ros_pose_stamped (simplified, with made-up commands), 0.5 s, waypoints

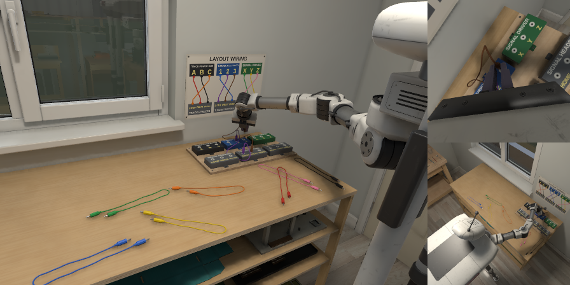R 985 -143 103, 44 -44 -78, -71 -70 0, 11. Base. Camera -75 671 616, 78 -47 -41, -49 -87 7
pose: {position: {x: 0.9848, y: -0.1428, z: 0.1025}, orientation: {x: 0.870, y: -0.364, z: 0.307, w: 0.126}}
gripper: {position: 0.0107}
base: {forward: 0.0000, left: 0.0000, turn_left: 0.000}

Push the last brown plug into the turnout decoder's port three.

pose: {position: {x: 0.9866, y: -0.1436, z: 0.0867}, orientation: {x: 0.870, y: -0.357, z: 0.316, w: 0.127}}
gripper: {position: 0.0000}
